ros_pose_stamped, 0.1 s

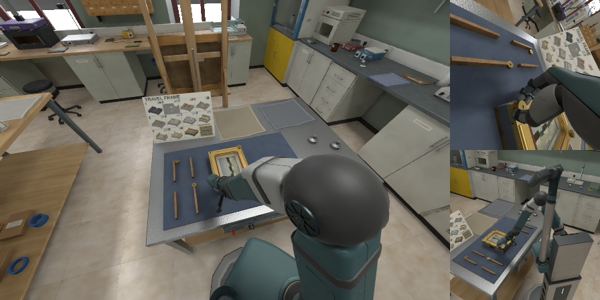R 240 435 92, 22 -2 -98, 12 99 0, 17, tips 15 28 124, 24 58 125, 6 62 125. Base. Head 36 51. Camera 2 218 776, 51 37 -78, 59 -81 0
pose: {position: {x: 0.2398, y: 0.4348, z: 0.0922}, orientation: {x: 0.060, y: 0.992, z: -0.004, w: 0.109}}
gripper: {position: 0.0169}
thumb: {thumb_x: 0.0155, thumb_y: 0.0282, thumb_z: 0.1241}
index: {index_x: 0.0237, index_y: 0.0582, index_z: 0.1250}
middle: {middle_x: 0.0065, middle_y: 0.0620, middle_z: 0.1250}
base: {forward: 0.0000, left: 0.0000, turn_left: 0.000}
head: {pan: 0.627, tilt: 0.891}

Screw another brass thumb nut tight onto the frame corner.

pose: {position: {x: 0.2406, y: 0.4347, z: 0.0920}, orientation: {x: 0.081, y: 0.993, z: -0.005, w: 0.090}}
gripper: {position: 0.0012}
thumb: {thumb_x: 0.0173, thumb_y: 0.0517, thumb_z: 0.1165}
index: {index_x: 0.0219, index_y: 0.0482, index_z: 0.1207}
middle: {middle_x: 0.0052, middle_y: 0.0504, middle_z: 0.1202}
base: {forward: -0.0001, left: 0.0000, turn_left: 0.001}
head: {pan: 0.629, tilt: 0.891}
